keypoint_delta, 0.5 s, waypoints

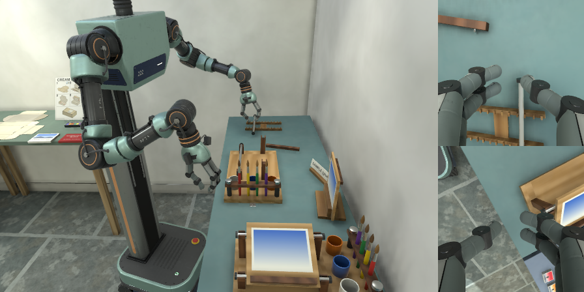R -71 529 724, 21 98 -6, 87 -21 -45, 21, tips 0 -20 145, 12 19 146, -12 19 146. L 143 646 1469, 18 95 -26, -95 24 22, 22, tips 0 20 146, 12 -19 147, -12 -19 146. Base. Camera 767, -3 48 88, 100 6 0

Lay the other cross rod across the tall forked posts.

R500500500496501503504499499t500499500i500500500m500500500 L527544617497505549491514557t500500500i500500500m500500500 B500500500
